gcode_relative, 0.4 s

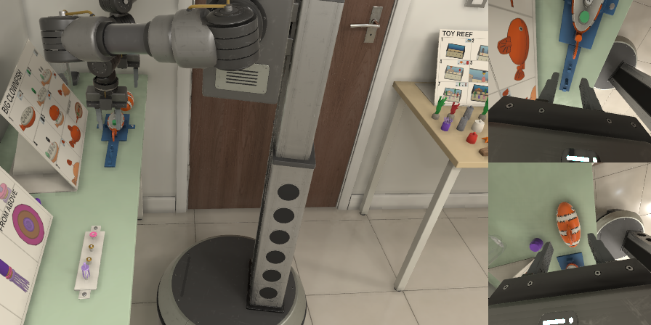R 462 -334 83, 0 0 -100, -98 -18 0, 66. L 430 -46 96, 0 0 -100, -98 -18 0, 40. Base. Camera 28 1129 892, -1 -80 -60, -99 -6 9

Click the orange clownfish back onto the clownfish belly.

T1 G91 G1 X-2.8 Y8.5 Z-35.2
